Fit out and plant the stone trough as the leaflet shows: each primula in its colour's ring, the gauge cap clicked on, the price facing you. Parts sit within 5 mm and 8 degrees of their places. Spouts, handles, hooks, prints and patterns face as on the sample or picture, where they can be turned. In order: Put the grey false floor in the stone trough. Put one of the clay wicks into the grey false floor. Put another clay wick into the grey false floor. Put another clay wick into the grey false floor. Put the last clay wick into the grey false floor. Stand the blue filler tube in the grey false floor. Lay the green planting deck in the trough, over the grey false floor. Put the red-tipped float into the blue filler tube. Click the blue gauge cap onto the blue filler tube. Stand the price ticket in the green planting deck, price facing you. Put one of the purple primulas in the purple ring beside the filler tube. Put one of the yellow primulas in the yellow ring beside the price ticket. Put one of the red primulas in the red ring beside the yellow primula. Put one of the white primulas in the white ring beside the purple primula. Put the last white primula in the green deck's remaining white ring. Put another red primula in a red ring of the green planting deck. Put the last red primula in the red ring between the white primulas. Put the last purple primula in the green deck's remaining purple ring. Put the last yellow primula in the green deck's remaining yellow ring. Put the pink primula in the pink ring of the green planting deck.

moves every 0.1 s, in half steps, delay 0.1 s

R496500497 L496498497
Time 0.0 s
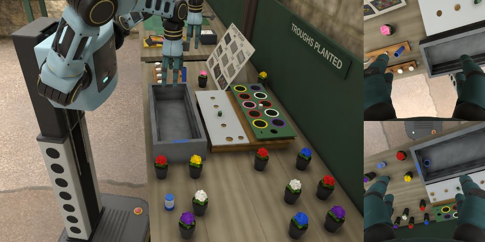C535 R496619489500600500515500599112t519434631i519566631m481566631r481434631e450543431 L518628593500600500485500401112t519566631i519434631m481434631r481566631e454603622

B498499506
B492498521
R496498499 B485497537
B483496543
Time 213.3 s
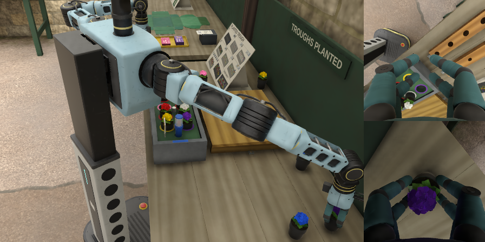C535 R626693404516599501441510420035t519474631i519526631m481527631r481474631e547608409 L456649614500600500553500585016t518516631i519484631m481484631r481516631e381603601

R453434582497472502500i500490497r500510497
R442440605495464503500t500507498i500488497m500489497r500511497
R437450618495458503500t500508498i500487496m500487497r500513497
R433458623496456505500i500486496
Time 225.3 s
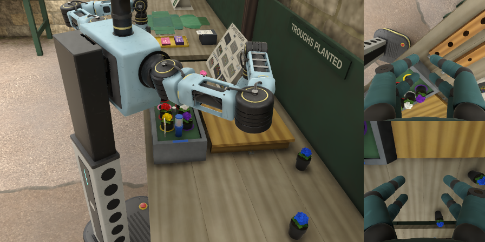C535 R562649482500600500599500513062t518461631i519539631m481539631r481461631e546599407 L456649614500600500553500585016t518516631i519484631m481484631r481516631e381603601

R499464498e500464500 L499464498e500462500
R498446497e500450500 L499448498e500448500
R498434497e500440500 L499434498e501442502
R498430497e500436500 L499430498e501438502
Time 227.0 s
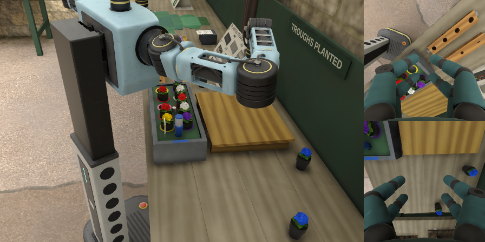C535 R560630480500600500600500509062t518461631i519539631m481539631r481461631e542580406 L459630616500600500556500583016t518516631i519484631m481484631r481516631e384584605

B502524463
B503529455
B504533448
B505537441
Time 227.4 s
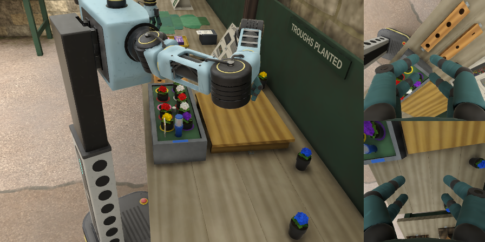C535 R552630476500600500600500496062t518461631i519539631m481539631r481461631e524580405 L470630624500600500567500575016t518516631i519484631m481484631r481516631e394584623

B505540436
B506543431
B507546427
L497500500 B507549424
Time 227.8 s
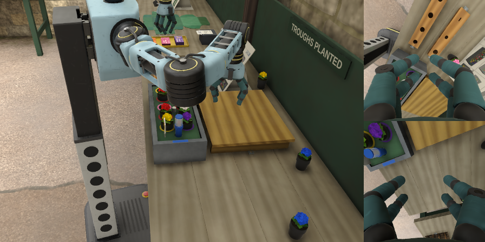C535 R538630471500600500597500475062t518461631i519539631m481539631r481461631e497580408 L489630633500600500581500559016t518516631i519484631m481484631r481516631e415584648

B507550421
B507551419
B508551419
B508551420
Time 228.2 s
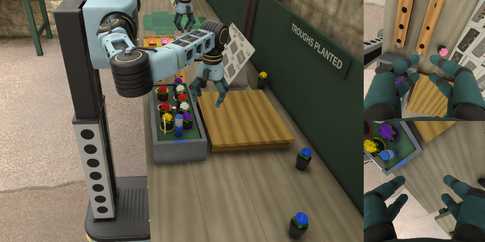C535 R522630469500600500588500452062t518461631i519539631m481539631r481461631e465580418 L513630638500600500593500537016t518516631i519484631m481484631r481516631e445584671

B507550421
B507549422
B507547426
B506544430
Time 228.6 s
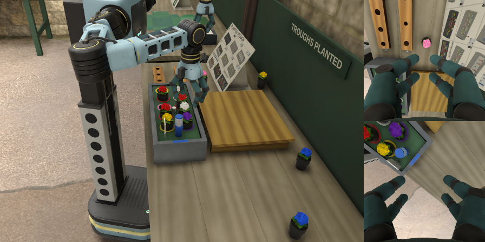C535 R506630472500600500574500433062t518461631i519539631m481539631r481461631e439580435 L538630638500600500599500514016t518516631i519484631m481484631r481516631e479584686

B505541435
B505538440
B504534446
B503529453
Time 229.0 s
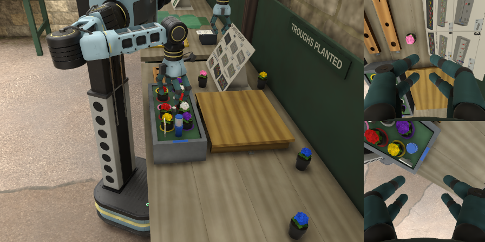C535 R494630476500600500560500420062t518461631i519539631m481539631r481461631e421580452 L556630633499600500600501496016t518516631i519484631m481484631r481516631e508584691

B503525461
B502520469
B501515477
B501509485
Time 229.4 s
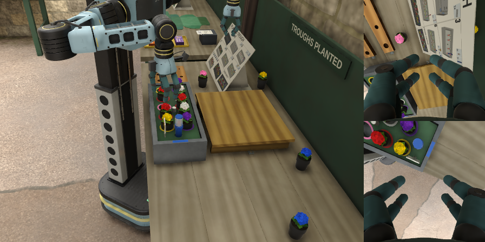C535 R488630479500600500552500414062t518461631i519539631m481539631r481461631e413580463 L566630629499600500599501486016t518516631i519484631m481484631r481516631e523584692

hold
hold
hold
hold
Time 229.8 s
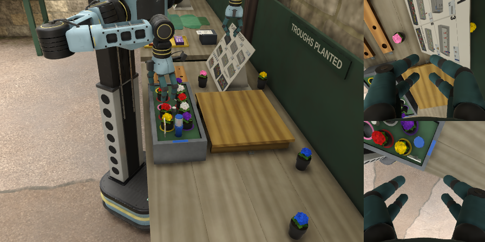C535 R487630479500600500551500414062t518461631i519539631m481539631r481461631e412580464 L567630628500600500599500485016t518516631i519484631m481484631r481516631e525584692

hold
hold
L513500503500486500500t500511501i500489500m500489500r500511500
L529500504502474500500t500523501i500477500m500477500r500523500
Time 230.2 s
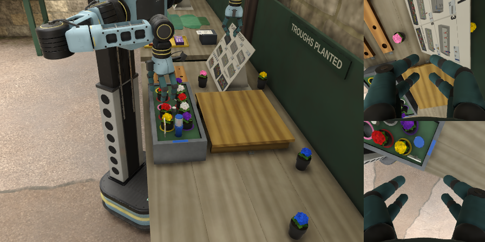C535 R487630479500600500551500414062t518461631i519539631m481539631r481461631e412580464 L567630628500600500599500486021t518519631i519482632m481482631r481518631e525584691

L544500505504460499500
L552500505504454499500t500512499i500486499
L555502507505450497500t500504499
L555502509505450497500
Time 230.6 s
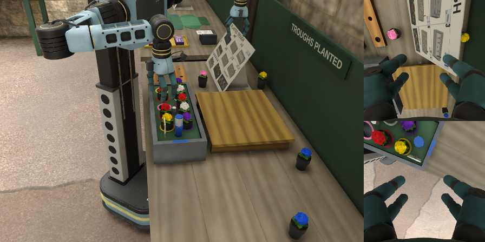C535 R487630479500600500551500414062t518461631i519539631m481539631r481461631e412580464 L574630629499600502600501506060t518538631i519462631m481462631r481537631e528584690

L555502509505448497500
L555500509505448495500
L557500506503448495500
L557502506503450495500
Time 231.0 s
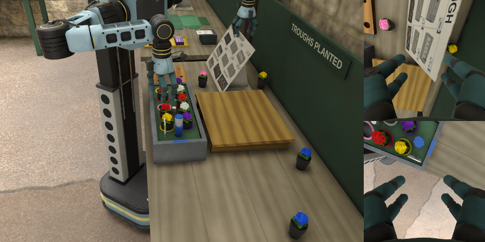C535 R487630479500600500551500414062t518461631i519539631m481539631r481461631e412580464 L584631631500600505592498538062t518539631i519461631m481461631r481539631e534583685

L557504506505450495500
L557508508505450495500
L557510508505448493500
L555514509505448493500
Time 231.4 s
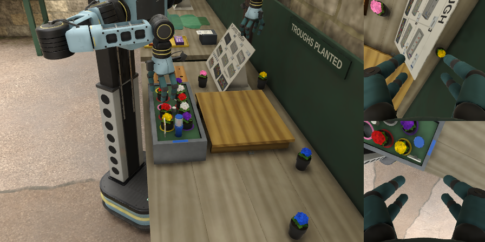C535 R487630479500600500551500414062t518461631i519539631m481539631r481461631e412580464 L594632632500600507578495562062t518539631i519461631m481461631r481539631e539584681

L555518507505448493500
L557522508505450493500
L557530506503450493500
L557536508505450493500
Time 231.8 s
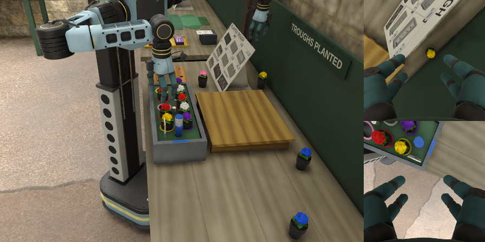C535 R487630479500600500551500414062t518461631i519539631m481539631r481461631e412580464 L604635633501600510557492582062t518539631i519461631m481461631r481539631e544585676

L555548507505450493500e529504465
L555562507504450491500
L553582507504452491500
L551604508502454491500
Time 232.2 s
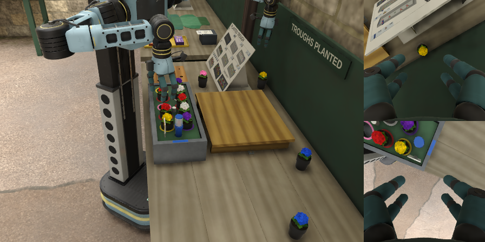C535 R487630479500600500551500414062t518461631i519539631m481539631r481461631e412580464 L613645634501599512532488594062t518539631i519461631m481461631r481539631e549586670

L540624506503464493500
L528638506503474493500
L515640503
L505632503
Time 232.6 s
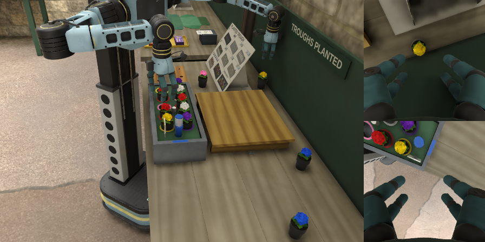C535 R487630479500600500551500414062t518461631i519539631m481539631r481461631e412580464 L619666635501599514514486598062t518539631i519461631m481461631r481539631e552592662

L498608500500498498500
L496580501
L496546501
hold
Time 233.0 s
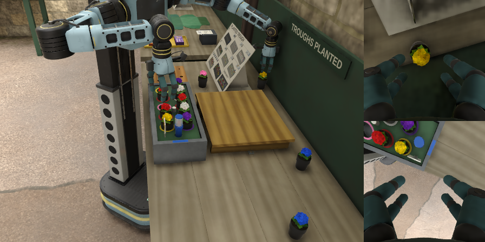C535 R487630479500600500551500414062t518461631i519539631m481539631r481461631e412580464 L619681635501599514513486598062t518539631i519461631m481461631r481539631e554598658

L498508500500500498500
hold
hold
hold
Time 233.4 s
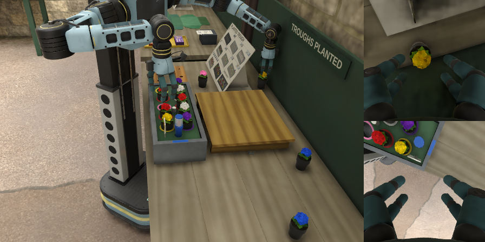C535 R487630479500600500551500414062t518461631i519539631m481539631r481461631e412580464 L619682635502599514513486598062t518539631i519461631m481461631r481539631e553599658

L496526499t500495500i500505500m500505500r500495500
L496552499
L496574499t500495500i500505500m500505500r500495500
L496576501t500495500i500505500m500505500r500495500
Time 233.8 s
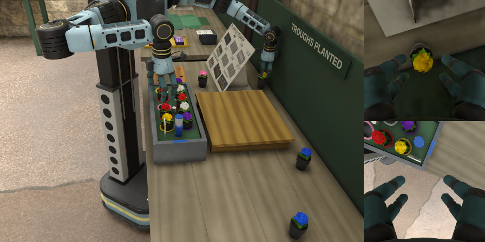C535 R487630479500600500551500414062t518461631i519539631m481539631r481461631e412580464 L619688635502599514513486598053t518534631i519465631m481465631r481535631e554602655

L496562501t500495500i500505500m500505500r500495500
L496544501t500495500i500505500m500505500r500495500
L496524501t500495500i500505500m500505500r500495500
Lt500495500i500505500m500505500r500495500
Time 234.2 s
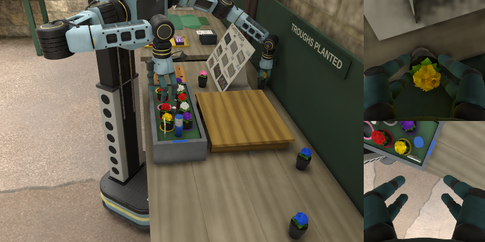C535 R487630479500600500551500414062t518461631i519539631m481539631r481461631e412580464 L619697635502599514513486598042t518528631i519470631m481470631r481529631e554606650

Lt500495500i500505500m500505500r500495500
L498498500t500501500i500505500m500501500r500499500
L498484500t500498499i500503499m500504499r500496499
L498464500t500494499i500508498m500509498r500491498
L498434500t500490498i500512497m500514497r500486497
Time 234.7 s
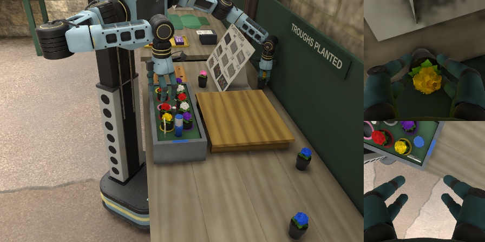C535 R487630479500600500551500414062t518461631i519539631m481539631r481461631e412580464 L619696635502599514513486598037t518527631i519473631m481472631r481528631e554606651

L498406500i500513497m500514496r500486496
L496384501m500514496
L496370501
L494362499498502500500e493440542
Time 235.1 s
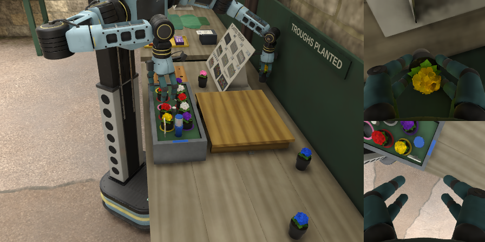C535 R487630479500600500551500414062t518461631i519539631m481539631r481461631e412580464 L619682634502599514513486598035t519525631i519474631m481473631r481526631e553598659

L493360497
L489358496
L486358493500504502500
L479360490500506502500
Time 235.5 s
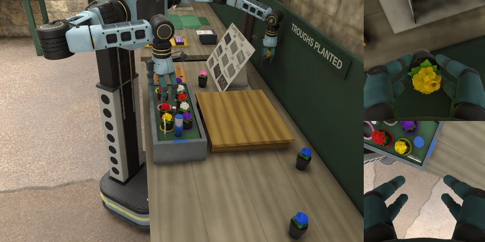C535 R487630479500600500551500414062t518461631i519539631m481539631r481461631e412580464 L618660634503599513514487598035t519525631i519474631m481473631r481526631e551589666

L474362485500508502500
L462366477500512502500
L453372469498516502500
L443384461498520502500
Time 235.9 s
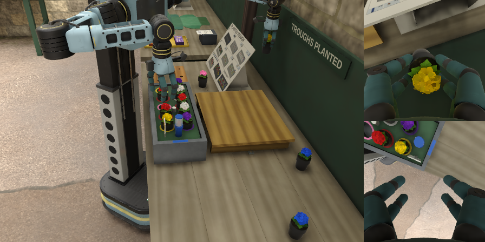C535 R487630479500600500551500414062t518461631i519539631m481539631r481461631e412580464 L615640632503599513518487597035t519525631i519474631m481473631r481526631e550585668

L438404460498522502500
L447440464500518502500
L462476475500514502500
L476498485
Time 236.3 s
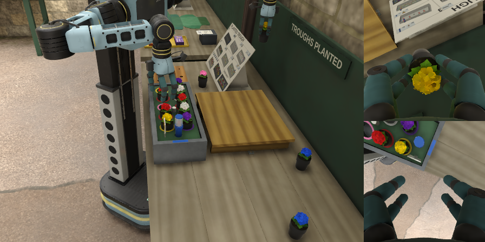C535 R487630479500600500551500414062t518461631i519539631m481539631r481461631e412580464 L605624625504599512530487595035t519525631i519474631m481473631r481526631e548582671

hold
hold
L496500501
hold
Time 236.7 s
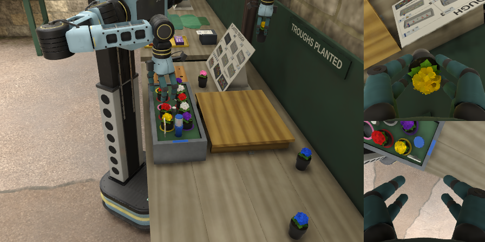C535 R487630479500600500551500414062t518461631i519539631m481539631r481461631e412580464 L603624624504599512532488594035t519525631i519474631m481473631r481526631e548582671

hold
B496500500
B485499499
B471497499
B457496498
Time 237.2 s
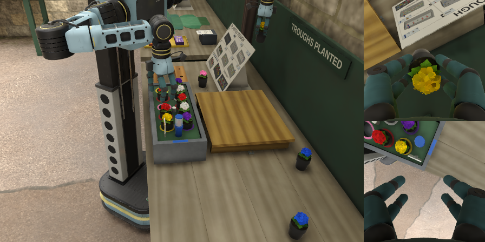C535 R485631480499600500551500414062t518461631i519539631m481539631r481461631e406581467 L601625625503599512532488594035t519525631i519474631m481473631r481526631e542582674

B448496498
B445496497
B447496498
L507504496500500500500 B453496498
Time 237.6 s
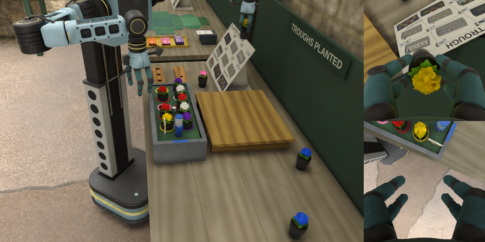C535 R460630491500600499550499413062t518461631i519539631m481539631r481461631e384580477 L578624635504599512533488594035t519525631i519474631m481473631r481526631e522582683

B465497499
B480499499
hold
L509504496
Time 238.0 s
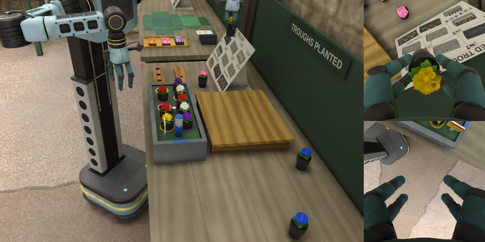C535 R448630497500600500550499413062t518461631i519539631m481539631r481461631e375580482 L566624640505599511533488594035t519525631i519474631m481473631r481526631e513582687

hold
hold
hold
hold
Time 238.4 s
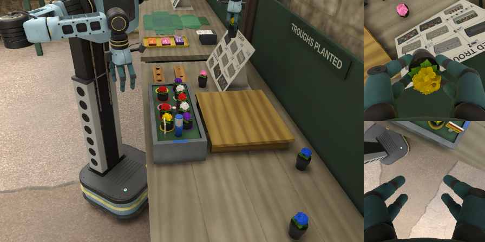C535 R451630496499600500550500413062t518461631i519539631m481539631r481461631e375580482 L569625639504599512533488593035t519525631i519474631m481473631r481526631e513582687

hold
hold
hold
L486504491500506500500
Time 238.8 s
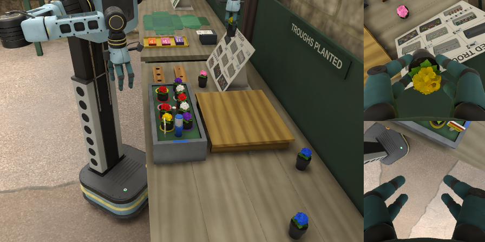C535 R450630496500600500550500413062t518461631i519539631m481539631r481461631e375580482 L568624639504599512533488594035t519525631i519474631m481473631r481526631e513582687

L465508481500512500500
L436514463498520500500
L414522446498528500500
L399528433498534500500
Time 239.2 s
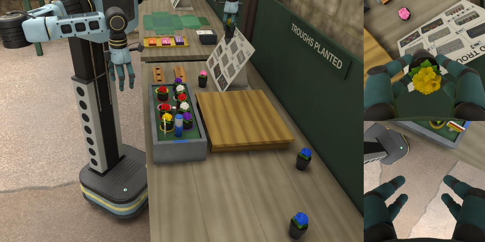C535 R450630496500600500550500413062t518461631i519539631m481539631r481461631e375580482 L562626636505599511540488591035t519525631i519474631m481473631r481526631e512583689

L391532424498540502500
L384534422498542502500
L382534422498542502500
L380534423498542502500
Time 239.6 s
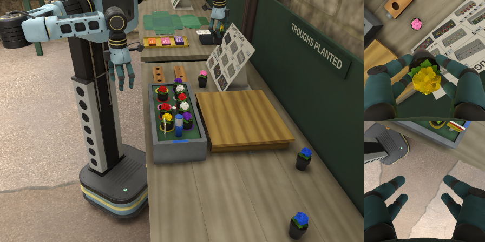C535 R450630496500600500550500413062t518461631i519539631m481539631r481461631e375580482 L545631624507599510558488580035t519525631i519474631m481473631r481526631e512584688

L380534423498542502500e525504466
L380534421498542500500
L381534420498542500500
L382534422498542500500
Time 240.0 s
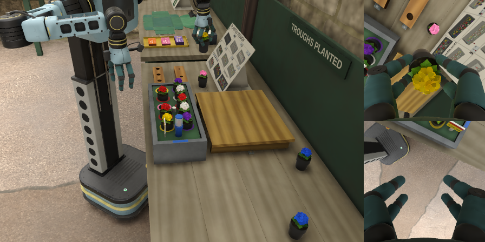C535 R450630496500600500550500413062t518461631i519539631m481539631r481461631e375580482 L527637611510599508575488565035t519525631i519474631m481473631r481526631e517585682

L380536423498544502500
L380538423500542500500e538516397
L382540422500542500500
L384546424500542500500
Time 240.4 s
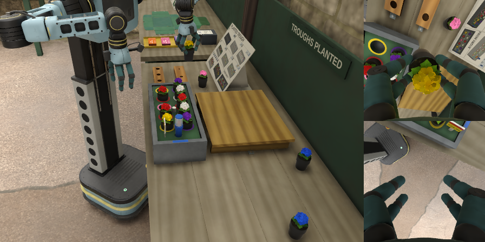C535 R450630496500600500550500413062t518461631i519539631m481539631r481461631e375581482 L508643598511599506588487545035t519525631i519474631m481473631r481526631e523588666

L387556427500540500500
L394568432500538500500
L402582436500536500500
L419592449498530500500i501513496r501488497
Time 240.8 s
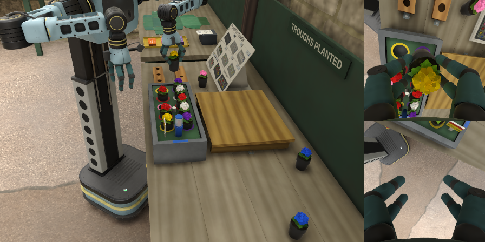C535 R450630496500600500550500413062t518461631i519539631m481539631r481461631e375581482 L491652586513599504596486525035t519525631i519474631m481473631r481526631e525594646

L436598461498522500500
L458588477498514498500
R499498504 L477570489
L489542496498504500500
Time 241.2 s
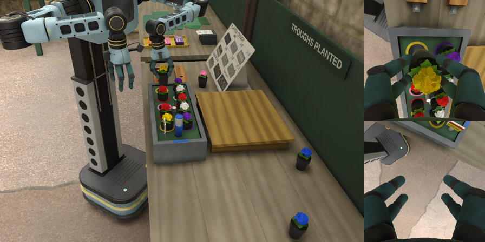C535 R450630496500600500550500413062t518461631i519539631m481539631r481461631e375581482 L481667580514599503598486514035t519525631i519474631m481473631r481526631e522602636

hold
hold
hold
hold
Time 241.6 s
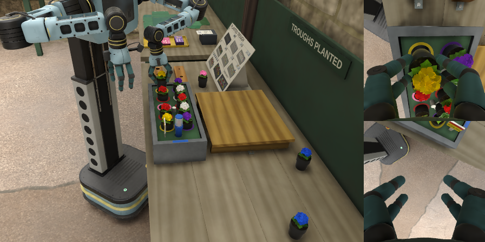C535 R450630496500600500550500413062t518461631i519539631m481539631r481461631e375581482 L481671579513599502598486513035t519525631i519474631m481473631r481526631e522603636

L500500502
hold
hold
L501500504
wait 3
L499510504
L499520506e498502500
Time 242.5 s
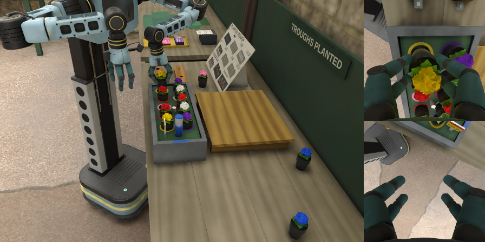C535 R450630496500600500550500413062t518461631i519539631m481539631r481461631e375581482 L481672579513599502598486513035t519525631i519474631m481473631r481526631e522604636

L499534506
L499544506
L499546504
L499540504
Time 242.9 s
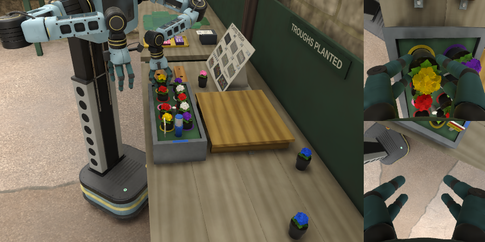C535 R450630496500600500550500413062t518461631i519539631m481539631r481461631e375580482 L481678580513599502598486513035t519525631i519474631m481473631r481526631e521606636

L498526502
hold
hold
hold
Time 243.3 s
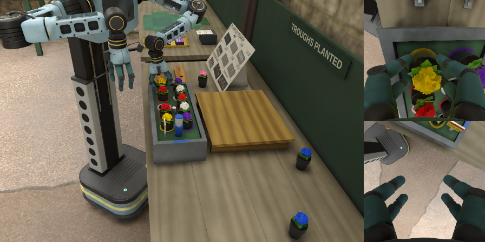C535 R450630496500600500550500413062t518461631i519539631m481539631r481461631e375580482 L481681580513599502598486513036t519526631i519474631m481473631r481527631e520607636

Lt500494498i501510498m501510498r501491498
Lt500498499i500503499m500503499r500497499
Lt500501500i500499500m500499500r500501500
Lt500503500i500497500m500497500r500503500
Lt500505500i500495500m500495500r500505500
Lt500514500i500487500m500487500r500513500
Lt500511500r500511500
Li500492500m500493500r500507500
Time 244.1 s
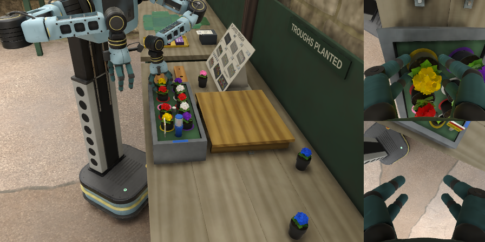C535 R450630496500600500550500413062t518461631i519539631m481539631r481461631e375580482 L481681580513599502598486513054t519535631i519466631m481465631r481535631e520607636

Li500498500m500498500
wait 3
L498496502
L498488502
L500476502
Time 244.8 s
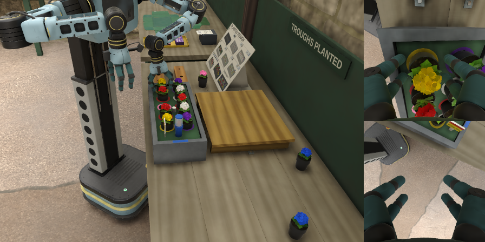C535 R450630496500600500550500413062t518461631i519539631m481539631r481461631e375580482 L481681580513599502598486513062t519539631i519461631m481460631r481539631e520607636

L501454504
L501432504
L504410507
L512402518e517448523
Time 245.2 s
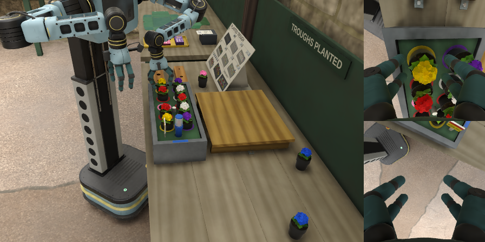C535 R450630496500600500550500413062t518461631i519539631m481539631r481461631e375580482 L481673580513599502598486513062t519539631i519461631m481460631r481539631e522603637

L536420543498500498500
L563448570496500499500
L584480590494500501500
L592500600494500501500
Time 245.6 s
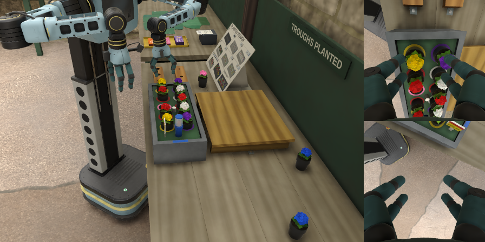C535 R450630496500600500550500413062t518461631i519539631m481539631r481461631e375580482 L486662585514599500598486513062t519539631i519461631m481460631r481539631e524597645

L593516602494500501500
L593522602496500499500
L592528600496500499500
L592530600496500499500
